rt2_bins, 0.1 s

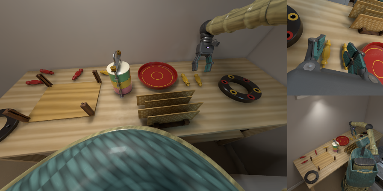R 727 34 104, -61 -32 -72, -49 87 2, 66. Base. Head 35 52. Camera 112 43 473, 50 35 -79, 57 -82 0

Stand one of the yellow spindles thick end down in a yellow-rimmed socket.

0 131 126 124 126 128 131 105 128 128 128 128 128
